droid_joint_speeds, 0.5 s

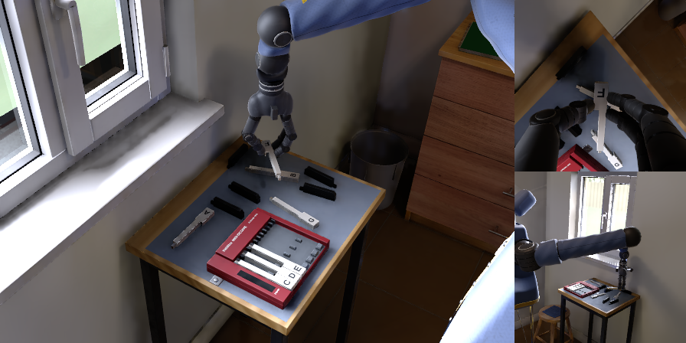R joints 109 32 -117 94 -72 14 -84, 827 -194 82, 0 0 -100, -57 -82 0, 18, tips 0 -20 176, 15 20 178, -15 20 178. Torso joints 593. Base. Camera -25 773 1098, 52 -56 -65, -72 -69 2

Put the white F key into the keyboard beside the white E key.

[0.03, -0.04, 0.03, 0.35, 0.04, -0.04, 1.67, 0.98, 0.000, 0.000, 0.000, 0.000, 0.000, 0.000, 0.000, 0.000, 0.000, 0.001, 0.000, 0.000, 0.000]
